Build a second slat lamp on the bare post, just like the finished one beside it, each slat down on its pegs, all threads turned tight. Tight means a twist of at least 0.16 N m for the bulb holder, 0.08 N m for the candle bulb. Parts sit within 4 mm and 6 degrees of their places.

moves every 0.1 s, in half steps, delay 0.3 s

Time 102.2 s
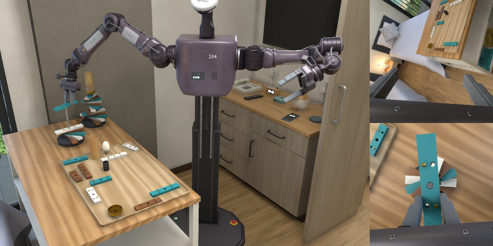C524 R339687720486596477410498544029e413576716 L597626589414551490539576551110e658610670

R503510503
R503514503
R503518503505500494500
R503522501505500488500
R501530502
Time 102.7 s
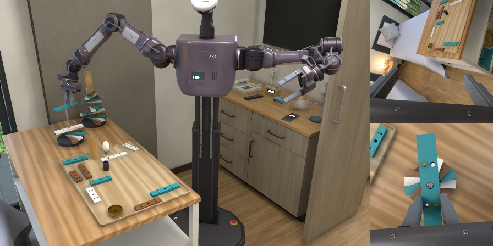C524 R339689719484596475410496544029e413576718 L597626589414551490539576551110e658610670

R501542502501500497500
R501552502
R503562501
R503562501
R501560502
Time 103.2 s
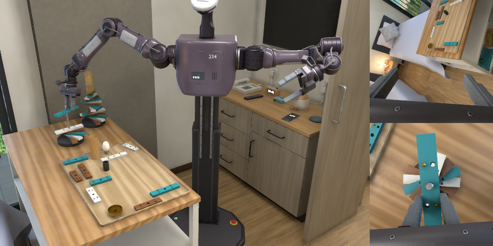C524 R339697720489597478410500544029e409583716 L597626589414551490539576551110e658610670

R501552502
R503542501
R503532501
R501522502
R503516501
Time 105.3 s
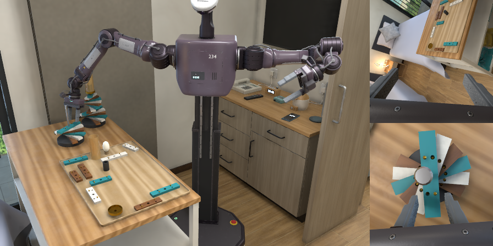C524 R341712724489597478409500542044e405595717 L597626589414551490539576551110e658610670

R530454442500480500500
R531478419500476500500e508458466
R528498403500472500500e502472466
R527514399500470500500
R526526402500470500500
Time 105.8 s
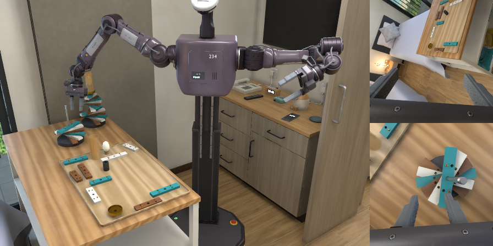C524 R349695716493597476403499525044e410577713 L598626589414551490539576551110e658610670

R526538404499468498500
R525544408499468498500
R524546411498470501500
R524550411498470501500
R527552412500470500500
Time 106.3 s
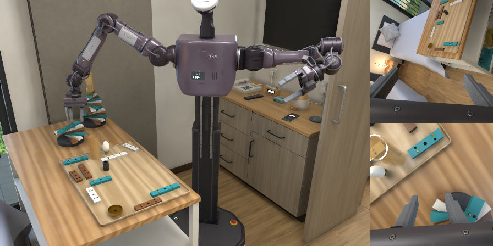C524 R357702688501597476400500495044e408574702 L597627589414551490539576551110e658610670

R527552412500470500500
R527550412500472500500
R527548414501474502500
R530544417501476502500
R530540421500480500500
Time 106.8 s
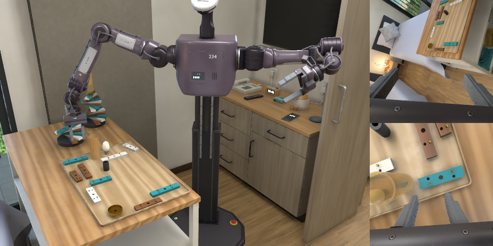C524 R363717662509597477406500466044e401584694 L597627589414551490539576551110e658610671

R525536433498484501500
R519532448498488501500
R513526467
R507522483500498500500
R505512494
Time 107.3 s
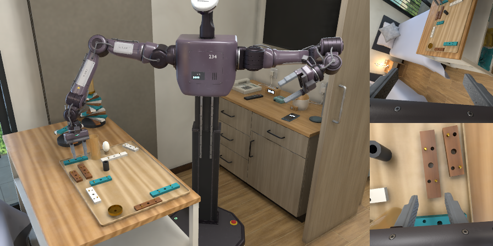C524 R371729641513597479414500448044e397599689 L597627589414551490539576551110e658610671

hold
hold
R501514504
R503530503
R503532503
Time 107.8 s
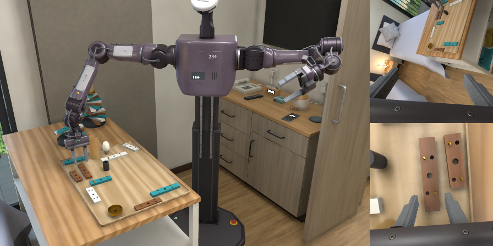C524 R372733637513597479416500446044e396608690 L597626589414551490539576551110e658610671

R500526500
R501514502
R501504502
hold
hold
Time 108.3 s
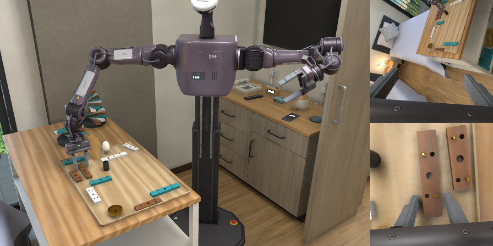C524 R372740637513597479415500447044e396615690 L597626589414551490539576551110e658610671

R501496502501500502460
R501498502501500502460
R501498502500500500460
hold
R501498502500500500465
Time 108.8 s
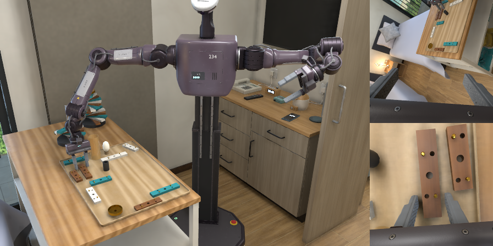C524 R372740637513597480416500446044e396616690 L597626589414551490539576551110e658610671

hold
R503496501
R503484501
R501468504
R497448511500502500500
R494434521500506500500
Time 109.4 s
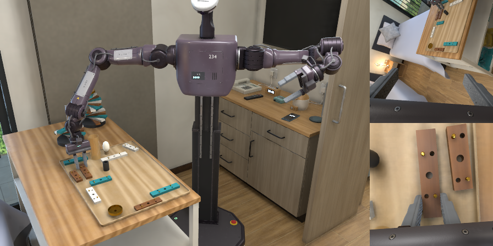C524 R372740637513597480416500446029e396616690 L597626589414551490539576551110e658610671

R488426535497510499500
R483422552497512499500e518414509
R476422564500512500500e521422514
R474426569500514500500
R474430571499516498500
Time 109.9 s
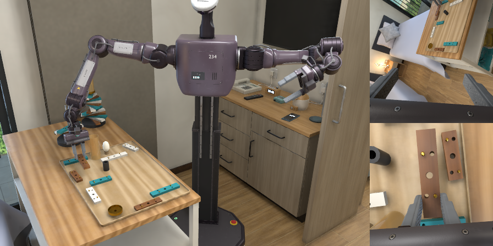C524 R370726641512597479413500450029e397597689 L597627589414551490539576551110e658610671

R474432571499516498500
R472432572500516500500
R472434572500518500500
R471436574500518500500
R470438577500518500500
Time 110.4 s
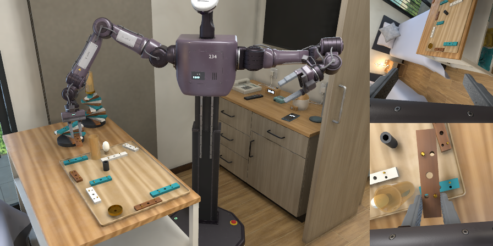C524 R363705660509597477407500463029e404578694 L597626589414551490539576551110e658610671

R467442582500518500500
R468448584500516500500
R466458586500516500500
R465466589500516500500
R464474593502516499500
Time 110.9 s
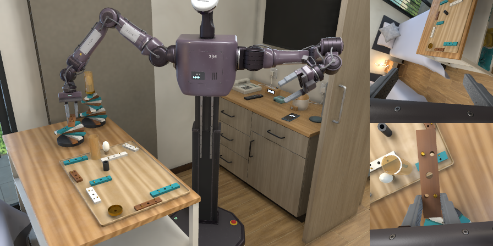C524 R355688680504597476402499480029e412568701 L598626589414551490539576551110e658610671

R463482594500516500500
R462492592500514500500
R465502589500512500500
R472510576500510500500
R477518560500508500500
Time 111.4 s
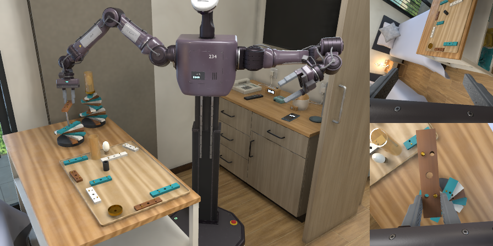C524 R345679705501597475400500496029e414569709 L597626589414551490539576551110e658610670

R487520538
R493518519
R498510507
hold
R503498501501500502500
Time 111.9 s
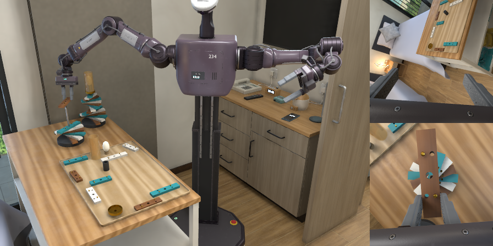C524 R337683723500597475400501504029e410580717 L597626589414551490539576551110e658610670

hold
hold
R503504501
R501510502
R501514502499498503500
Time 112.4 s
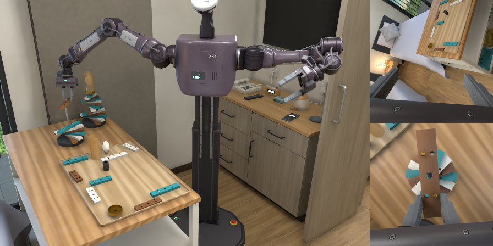C524 R337684724499597476400500504029e410582717 L597626589414551490539576551110e658610670

R501512502497500503500
R503508501497500503500
hold
hold
hold
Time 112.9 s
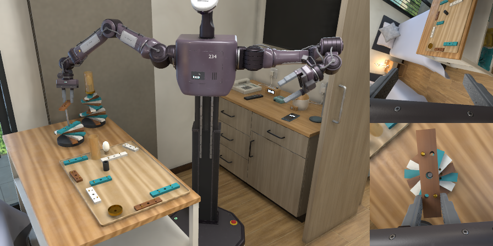C524 R337687724498597474400499504029e409583718 L597626589414551490539576551110e658610670

R503502503496500501500
R503506503495500504500
R503510503
R503514503
R503520503505500496500
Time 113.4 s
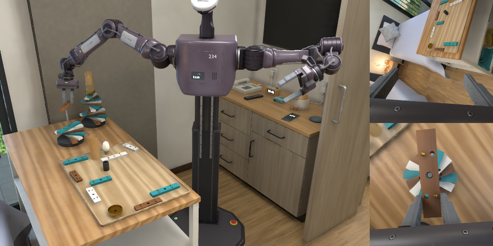C524 R337688724497596473400497503029e410584719 L597626589414551490539576551110e658610670

R503524501508500491500
R503534501506500494500
R501548502
R501560502
R501566502
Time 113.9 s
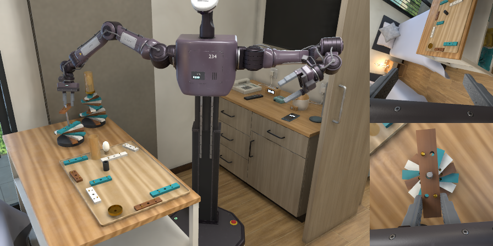C524 R337693724498597474400499504029e408587718 L597626589414551490539576551110e658610670

R503562501
R501554502
R501540502e497536505
R501530502e503528510
R501520504e506520511
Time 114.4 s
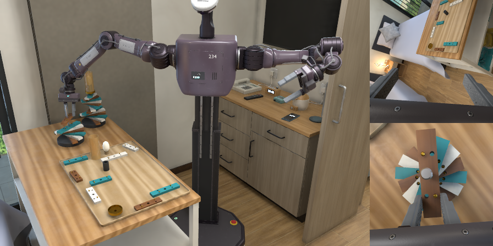C524 R337709724499597475400500504029e405599718 L597626589414551490539576551110e658610670

R503514501e503518510
Re502512506
hold
hold
hold
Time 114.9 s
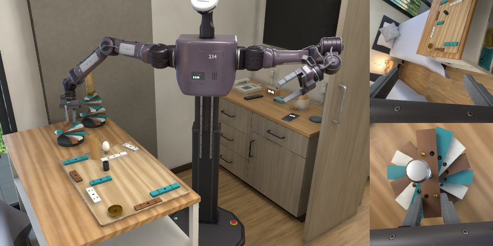C524 R336718724499597475400500504029e405607720 L597626589414551490539576551110e658610670

R503502501500500500515
hold
hold
hold
hold
hold
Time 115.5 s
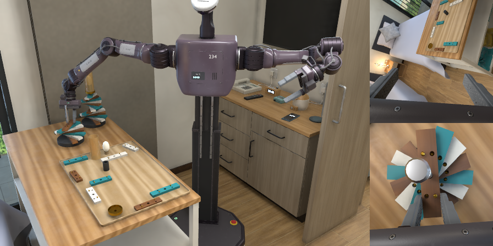C524 R336718724499597475400500504032e405608721 L597627589414551490539576551110e658610670

R501490504
R502478512
R508468518
R514460517500504500500
R527458504500508500500
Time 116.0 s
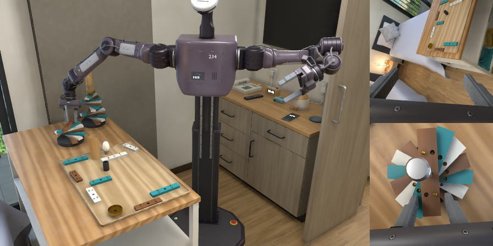C524 R336717725499597475400500504044e405607721 L597626589414551490539576551110e658610670

R547458483500512500500
R564462463500516500500
R574468449500520500500
R580480441499524498500e549442529
R583490438497526499500e547458529
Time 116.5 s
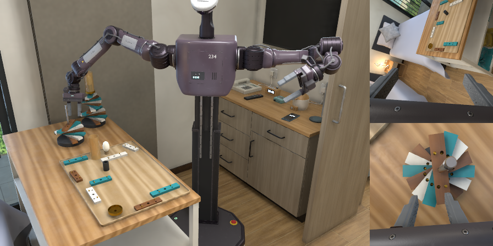C524 R344706724497597476401500511044e410594724 L597626589414551490539576551110e658610670

R581498439497528499500e541468525
R582506441499528498500e536478522
R581514439500528500500e522482510
R579520437500528500500e501476485
R577526440499530498500e488484476
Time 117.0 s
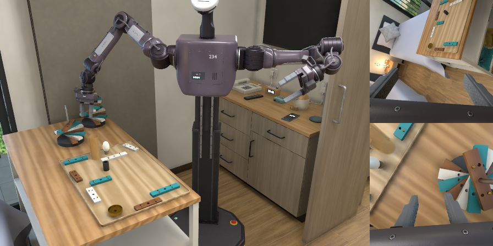C524 R366703708491597477406500535044e422578731 L598626589414551490539576551110e658610670

R576532440497530499500e488504489
R574534443498528501500e485520500
R575538445499528498500e477532499
R574542447499528498500e466542492
R571544446500526500500e457550484
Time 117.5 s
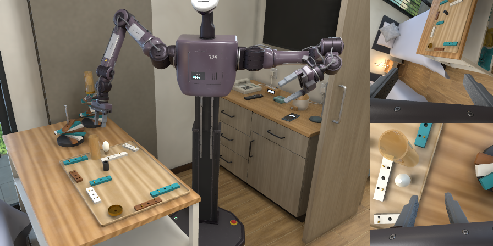C524 R387710691485597481420500560044e423575730 L598627589414551490539576552110e658610670

R567546447500524500500e452560473
R564548450500520500500
R554546460500516500500
R543542470500514500500
R529538480500510500500
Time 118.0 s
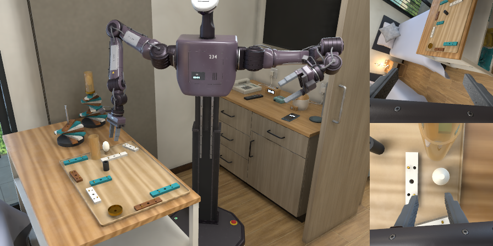C524 R407722675481597485438500578044e413588726 L598627589414551490539576551110e658610670

R516530491
R506520498
hold
hold
hold
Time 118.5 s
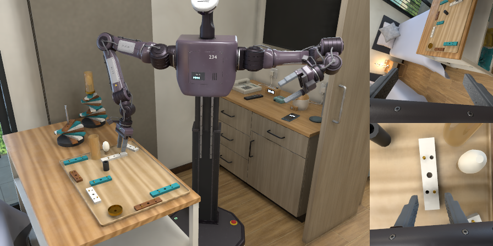C524 R416732668479597487445500583044e402601714 L598627589414551490539576551110e658610670

R501500502
R501504502
R498512501
R497520499
R498528501e485518459
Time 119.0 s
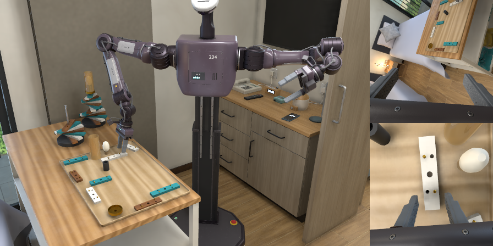C524 R416733669480597487445500583044e402602713 L598627589414550490539576551110e658610670

R499528503e485516461
R501520502e492516475
R500510500
hold
hold
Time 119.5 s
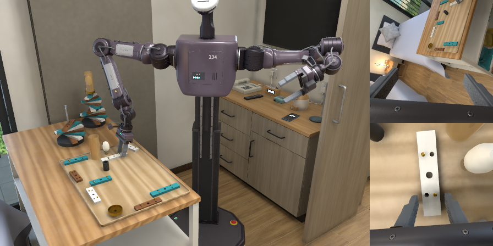C524 R416739668480597487445500583044e399605705 L598627589414551490539576552110e658610670

hold
R501500502
R501500502500502500460
R499500503500502500460
R498500501498500501460
hold
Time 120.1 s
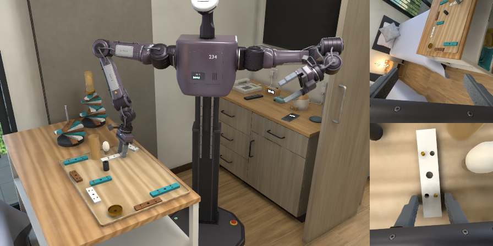C524 R416740668480597487445500583044e398606704 L598627589414550490539576551110e658610670

hold
R501500502500500500470
hold
hold
R501492502
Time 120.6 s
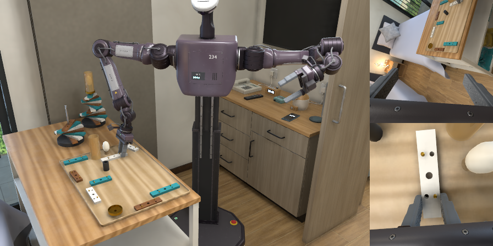C524 R416740668479597486445500584029e398606704 L598627589414551490539576551110e658610670

R501476502
R497464499499502498500
R491456492500504500500
R479454481500510500500
R466454465500518500500
R451454451500524500500
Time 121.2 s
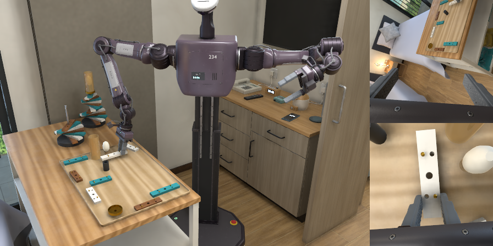C524 R416736668480597486446500584029e400603707 L598627589414551490539576551110e658610670

R440454443500528500500
R433454441500532500500e494524495
R433456441500534500500
R433456448500536500500
R434456452500536500500
